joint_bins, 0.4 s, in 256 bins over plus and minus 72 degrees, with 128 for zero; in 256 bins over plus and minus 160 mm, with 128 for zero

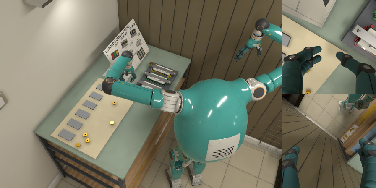R joints -20 109 66 122 -55 106 137, 267 -350 1153, 0 0 -100, 0 100 0, 126, tips 0 -75 146, 12 74 147, -12 74 147. L joints 70 82 -64 101 -90 81 -68, 458 379 905, 1 1 -100, -22 -98 -2, 32, tips 0 25 145, 12 -24 147, -12 -24 146. Torso joints 471. Base. Camera -711 571 2262, 60 -15 -79, -23 -97 0

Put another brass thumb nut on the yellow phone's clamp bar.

128 128 128 128 128 128 128 255 128 128 128 128 128 128 128 128 128 111 153 128 137 136 112 163 65 128 128 128 128 128 128 128 128 128 128 128 128 128
